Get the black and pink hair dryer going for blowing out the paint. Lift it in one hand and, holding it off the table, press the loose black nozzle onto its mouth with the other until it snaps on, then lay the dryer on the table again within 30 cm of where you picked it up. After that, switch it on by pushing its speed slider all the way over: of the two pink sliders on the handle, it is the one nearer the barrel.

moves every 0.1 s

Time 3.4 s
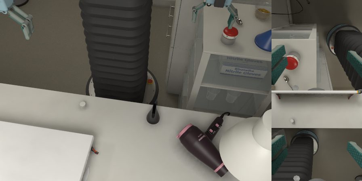C552 R407632408500600500401500517120e417593465 L574655451500600500401500517120e604582501

hold
hold
L500502496498500500500
L499504491495500500500
L498506485492500500500
L496509479489500500500
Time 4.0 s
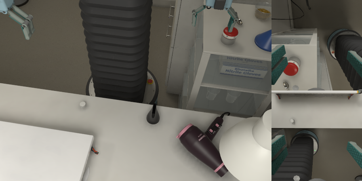C552 R407632408500600500401500517120e417592464 L573657447500600492401501517120e603587502

L493510472487499499500
L489510466485498499500
L484509462483496499500
L478506458482495498500
L472502457482493498500
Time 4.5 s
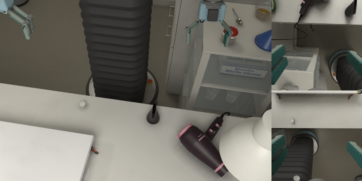C552 R407632408500600500401500516120e417592465 L566661427502594466401506510120e590615502

L466497458484492499500
L459491459485491500500
L454485462487490500500
L452480467489490501500
L451476474491492502500
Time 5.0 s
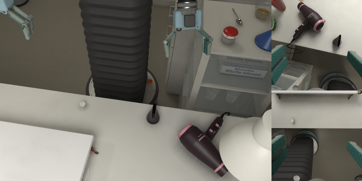C552 R407632408500600500401500516120e417593465 L544655408509585448400506492120e556636489

L451474480493493502500
L454473485495493502500
L461475491497495502500
L468478495498497503500
L477483497499498502500
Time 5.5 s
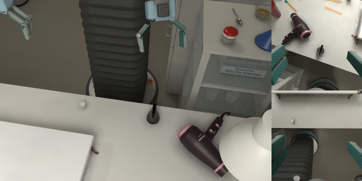C552 R407632408500600500401500516120e417592465 L523642402510582444401501483120e526635479

L486489498499498501500
L494495499
hold
hold
hold
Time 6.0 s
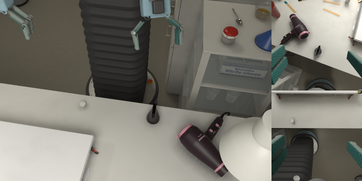C552 R407632408500600500401500516120e417592464 L520640402511582444402500481120e520633478

R500503501e500503500 L500503500e501503500
R500507501e500508500 L500508500e501508500
R500513500e500513500 L500513501e501514499
R500517500e500518500 L500517501e501519499
R500521500e500521500 L500521500e501521499
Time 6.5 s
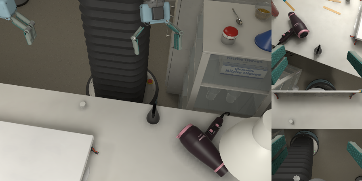C552 R407638408500600500401500517120e417598465 L520645402511582444402500482120e520638479

R500525500e500524501 L500525499e501523501
R500526500e500523501 L500525500e501523502
R500524500e500522500 L500524501e501522501
R500520500e500521500 L500520500e501521500
R500518500e500520500 L500518500e500520498
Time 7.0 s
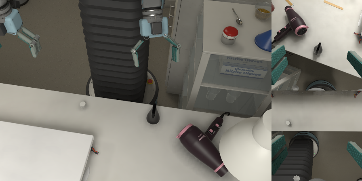C552 R407652408500600500401500517120e417610465 L520659401511582444402500482120e521650479

R500520501e500521500 L500519500e500521499
R500521501e500522500 L500521500e501521500
R500520500e500521500 L500521500e501521500
R500521500e500521500 L500521501e501521500
R500521500e500521500 L500520501e500521499
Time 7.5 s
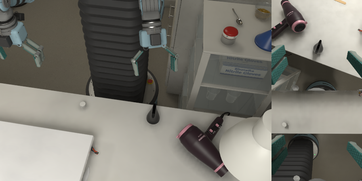C552 R407663408500600500401500516120e417621465 L520671402511582444402500482120e521661479

R500520500e500521500 L500520500e500521499
R500522500e500522500 L500522500e501522499
R500522500e500522500 L500522500e501522500
R500520500e500521500 L500521500e501521500
R500519501e500521500 L500520500e500520499
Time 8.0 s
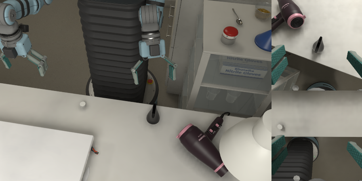C552 R407674408500600500401500516120e417633465 L520682401511582444402500482120e521673479

R500520501e500521500 L500520501e500520500
R500521500e500521500 L500520501e500521499
R500521500e500521500 L500521500e501521499
R500521500e500521500 L500521500e501521499
R500520500e500521500 L500520500e500521499
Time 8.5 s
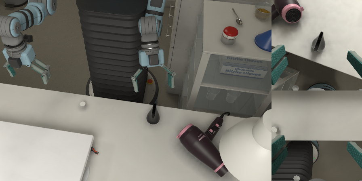C552 R407686408500600500401500516120e417644465 L520693402511582444402500482120e521684479

R500516500e500519499 L500516500e500519497
R500512500e500515499 L500512500e500515497
R500507500e500508500 L500507500e500509498
hold
L500501501
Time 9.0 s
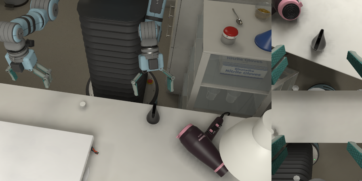C552 R407690408500600500401500516120e417650464 L520697401511582443402500481120e520691478

hold
hold
hold
L499506496500500501483
L499511492500500501462
L500519485
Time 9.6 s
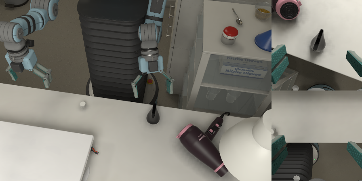C552 R407690408500600500401500516120e417650464 L520700400510582444402500481112e521691478

L500525481500501500500
L500527481
L500523486
L500519491
L500516495
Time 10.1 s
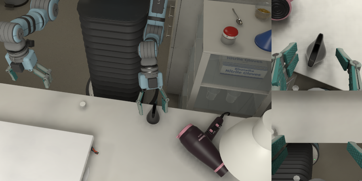C552 R407690408500600500401500516120e417650464 L520712391510582444402500482082e523691477

L501513497
L501510498
L500506499
hold
hold
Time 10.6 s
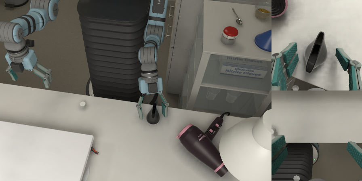C552 R407690408500600500401500516120e417650464 L520717390510582444402500482082e524691478

hold
L500500500500500500460
L500500500500500500460
L500500500500500500460
L500500500500500500460
L500500500500500500460
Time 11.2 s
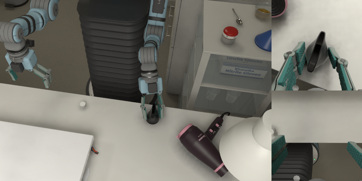C552 R407690408500600500401500516120e417650464 L520717390510582444402500482049e524691478

L500500500500500500490
R502500500499499499497 L500497500500500500490
R504502500499496499500 L500491500500500500490
R507504499498492498493 L498484500500501500500
R512505499496487496500 L495479501500503500500
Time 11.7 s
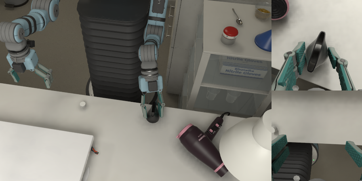C552 R409691407502600498401502511113e417652465 L520713390510582444402500483049e524690477

R515506499494484494497 L490479501500508500500
R516506498494482494500 L483485502500514500500
R516506498494482494496 L478491502500517500500
R517506499493482494500 L476494502500519500500
R517506499492482494496 L474496502500520501500
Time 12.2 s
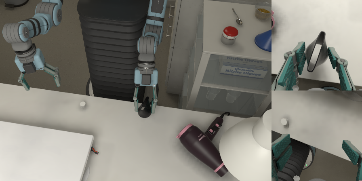C552 R417694407514598489403511478105e418660468 L511706391496582443400500507049e522689475

R517505499493483494500 L474497503500520501500
R517504500493483494496 L474497503500521501500
R517504501492483494500 L475498503500521501500
R517504501492483495497 L475499503501520501500
R516504501492483495500 L475500503500520500500
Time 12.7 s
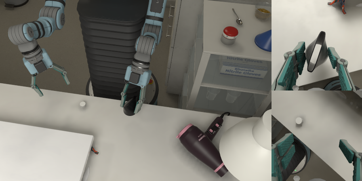C552 R426696407527594482417514446094e419666471 L497705393475582448409500543049e520688474

R516503501491483495496 L475500503500520500500
R516502501491483495500 L475501504500520501500
R517502502491483495496 L475502504500520501500
R517502502491483495500 L475502504500520501500
R517502503490483495497 L475503504500521500500
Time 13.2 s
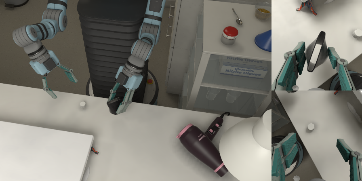C552 R435697407541588478439509421085e420671474 L484706394459582461431500572049e518684470

R516501503490484495500 L475503504500521500500
R514501503491487496500 L477506504500518500500
R511500502493490497500 L481510503500515501500
R507500502496494498500 L487515502500511501500
R503500501499497498500 L493519501
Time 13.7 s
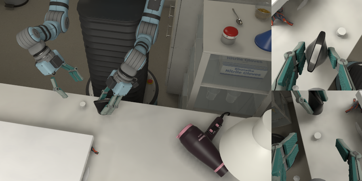C552 R442698409551582476458499409082e421675477 L473711396449582476456499590049e515680466

L498517501499502500500
L500513501
L500507500
L500503500
hold
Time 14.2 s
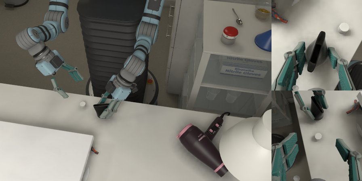C552 R442698409552582476459500409082e420675477 L472717396448582476458500591049e515681467

hold
hold
L500500500500500500527
hold
hold
hold
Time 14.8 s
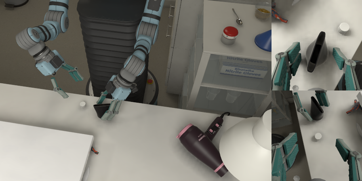C552 R442698409552582476458500409082e420675477 L472717396448582476457500590077e515681467

hold
hold
L502496501
L505491503
L509482505
L514472506
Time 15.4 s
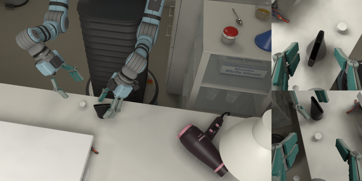C552 R442698409553582476459500409082e420675477 L474713397448582475457500590076e516682468

L522468504500499500500
L531470500500497499500
L540474494499495498500
L547480489498494497497
L552484486498493496500
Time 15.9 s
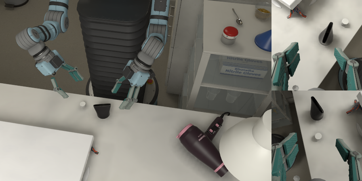C552 R442698409553582476459500409082e420675477 L492698396452582470451504587074e528681465

R502500499 L554486485498492496500
R506500497 L555488485497491496500
R512500495 L554491486497492496500
R517501492 L554494486497492496500
R521501490 L556496485497491496500
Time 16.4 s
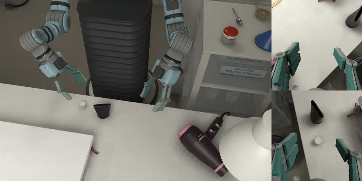C552 R446698406553582477459501409082e424673475 L521692388463584460439511579073e547676462

R524501489499500501500 L555498485496491496497
R524500489 L555501485496491496500
R524501489 L556503486496491495500
R522500489 L555506486496491495500
R518500491 L555508486496490495500
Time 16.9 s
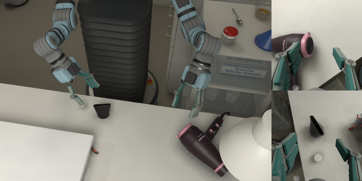C552 R459699401552582477459500409082e432668472 L550693381475583450429519568070e562671464

R511500494 L554510486496490496500
R505500498 L548511488496492496500
L538510490497493496500
L526507493498495496500
R500500500 L513503497
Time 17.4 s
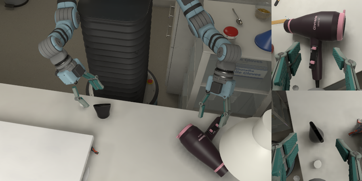C552 R462699399552582476459499409082e434667471 L572699375486582444423526558070e569666464

L504500499499498498500
hold
hold
L500500500
hold
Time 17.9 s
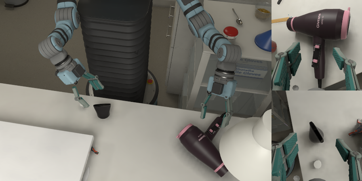C552 R462699399552582476459499409082e434667471 L573699374488582444422527556070e569666464

R501503499 L500503499500500500492
R504508498500500499500 L499509498
R509515496499500498500 L498517496500501500488
R513522494498500497500 L497525494
R514525494499501497500 L497527492499500500500
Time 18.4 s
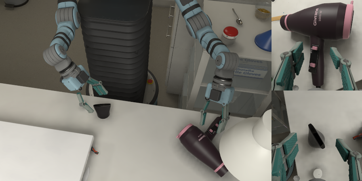C552 R467707397555580475459500409082e435667471 L572707372487582444423527557058e566667463

R511523495499501497500 L498523491
R507519496 L498518491
R504515497 L498512492
R502511498 L497508495
R501508499 L499504497
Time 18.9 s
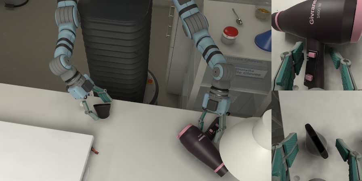C552 R470716395556579475458501409082e435665470 L571715368487581443422527557058e562664459

R500504500
L500500500500500500500
R500500500
hold
hold
R500500500500500500460 L500500500500500500460
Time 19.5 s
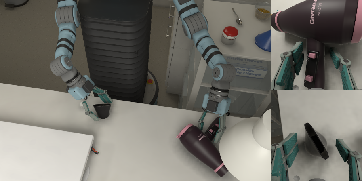C552 R470716395556579474458500409082e435664470 L571715368487581443422527557058e561664458

R500500500500500500460 L500500500500500500460
R500499500500500500460 L499500500500500500460
R500499500500500500460 L499500500500500500460
R500500500500500500460 L500500500500500500464
R500500500500500500490
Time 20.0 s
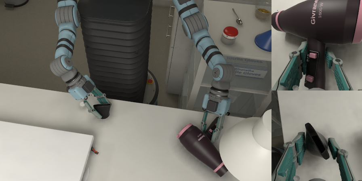C552 R470716395556579475458500409050e435664470 L571715368487581443422527556035e561664458

R500497500500500500490 L500497501
R500492500500500500490 L500492501
R499483501 L500482502
R499474501500501499500 L499471504
R498470501502503498500 L495469505498504500500
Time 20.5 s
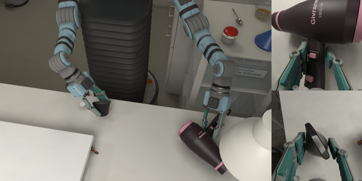C552 R470710395556579474457500410050e436665470 L571709369488582444422527557035e563665460

R497471500504505497500 L489473505496509500500
R496472498505506496500 L482481504495512500500
R496473497506507495500 L477488504494515499500
R495473497506508495500 L473492503492518499500
R494473497506509496500 L472492505491519499500
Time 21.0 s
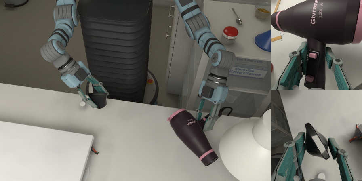C552 R468695394558577474447511416050e434661468 L562701371476577441438535571035e565668463

R495473498506509496500 L472491505491518499500
R496473498506509495500 L471492506491518499500
R495474498507509495500 L471492506490518499500
R494473497507509495500 L471492506489518499500
R494474497506508495500 L471492506489517500500
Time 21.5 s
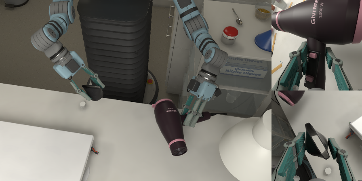C552 R465681392560576473435526428050e432655465 L547698374459569440465549580035e565673467

R495474497506508495500 L471491507488517500500
R495473497506509495500 L471492508488517500500
R495474497506509496500 L471492508487516500500
R495473497506509496500 L471491508487516501500
R495473498506509495500 L471491509486516501500
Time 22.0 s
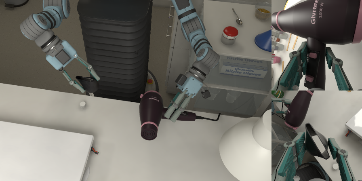C552 R463668390561574472428538442050e429646462 L534695377445558440487565575035e563677470

R494473498506509495500 L470491509485515501500
R495474497505508495500 L471491510485514501500
R495473497505509496500 L472492511485514501500
R495474497506509496500 L472491510485514502500
R495476498505508496500 L472491511485513502500
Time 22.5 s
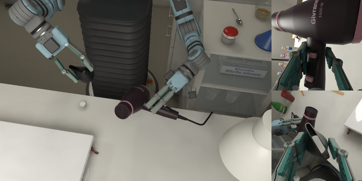C552 R460653388562572470423551461050e426635461 L517691383428542444506584554035e560682473

R496479498504507496500 L472491511484512502500
R497485499503505497500 L472492512483512503500
R499492500 L472492512483511503500
R501499501 L473492512483510503500
R503504502 L475492512483509504500
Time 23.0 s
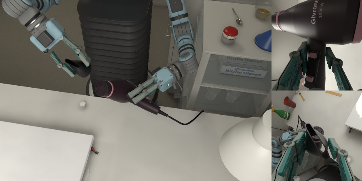C552 R459647388563571469423555469050e425630461 L503688388417524449513596525035e554687476

R504507504 L480492510486507504500
R505509504 L486494508490505503500
R504507504 L492496504495503502500
R502504502501500500500 L497498502
L499498501
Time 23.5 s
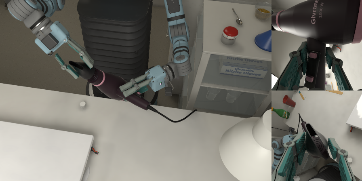C552 R461650389563571469423555470050e427636461 L496686391413514453511599509035e551689478

R500500501
hold
hold
hold
hold
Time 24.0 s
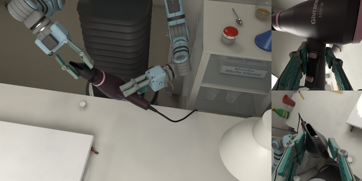C552 R461651389563571469422555470050e427636461 L496686391413514453511599509035e551689478

hold
R500498501
L499498501
hold
hold
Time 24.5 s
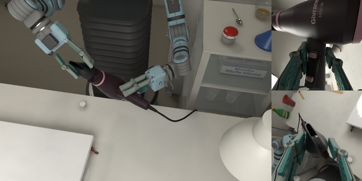C552 R461650389563571469422555470050e427636461 L496686391413514453511599509035e551689478

R499500501 L500499501
hold
hold
hold
R500499501
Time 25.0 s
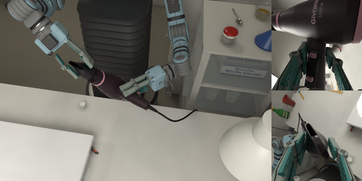C552 R461650389563571469422555470050e427636461 L496686391413514453511599509035e551689478

hold
hold
R502503502
R503506503
R504509504499501500500
R505511504
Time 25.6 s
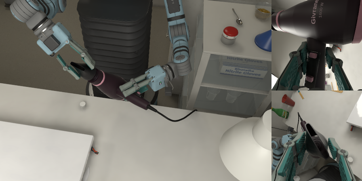C552 R462653390563571468422555470050e428640461 L496686391413514453511599509035e551689478

R506511504
R505509504
R504508504
R504507504
R505508504 L499497500500500501500
